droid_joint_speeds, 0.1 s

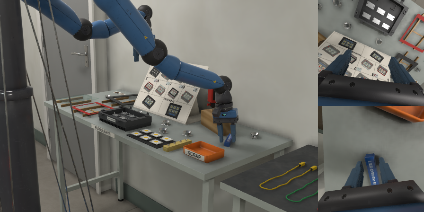R joints 34 31 39 -6 -64 -48, 506 -532 27, 4 -14 -99, -26 95 -14, 40. L joints -24 45 64 0 -109 24, 624 -21 292, 0 0 -100, 0 100 0, 94. Torso joints 816. Base. Camera -870 -1159 557, 79 56 -26, 58 -82 0

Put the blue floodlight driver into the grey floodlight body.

[0.00, 0.00, 0.00, 0.00, 0.00, 0.00, 0.88, 0.00, 0.00, 0.00, 0.00, 0.00, 0.00, 0.00, 0.000, 0.000, 0.000, 0.00]
